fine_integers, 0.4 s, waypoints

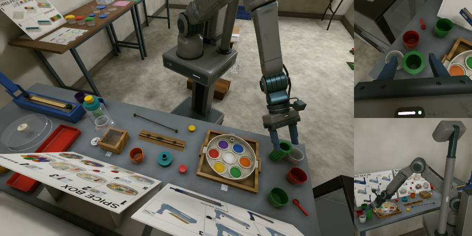R 328 637 105, 37 62 -70, 86 -52 -1, 66. Base. Camera 791 541 626, -47 -43 -77, -64 76 -4
32805,63705,10521,-22522,-12653,-9480,6575,0,0,0

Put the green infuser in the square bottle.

32892,63735,10393,-22496,-12657,-9479,6575,-2,0,0
